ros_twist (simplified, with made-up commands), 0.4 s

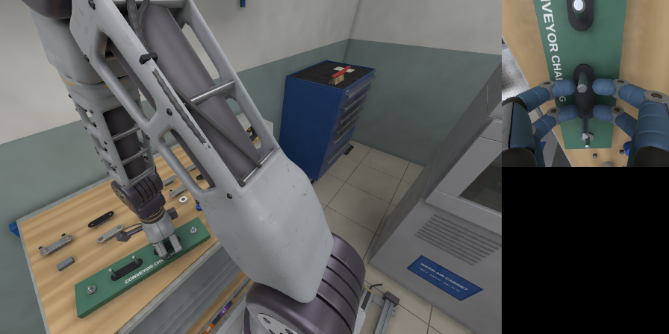R 633 59 35, 0 0 -100, 98 -21 0, 18, tips 18 -18 130, 18 16 130, -18 17 130, -18 -17 131. Base. Camera 242 127 604, 51 -57 -65, -74 -67 0

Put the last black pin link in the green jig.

twist: {linear: {x: 0.000, y: 0.000, z: -0.007}, angular: {x: 0.00, y: 0.00, z: 0.01}}
gripper: {position: 0.003}
thumb: {thumb_x: 0.000, thumb_y: 0.000, thumb_z: 0.000}
index: {index_x: 0.000, index_y: 0.000, index_z: 0.000}
middle: {middle_x: 0.000, middle_y: 0.000, middle_z: 0.000}
ring: {ring_x: 0.000, ring_y: 0.000, ring_z: 0.000}
cmd_vel: {linear: {x: 0.000, y: 0.000}, angular: {z: 0.000}}
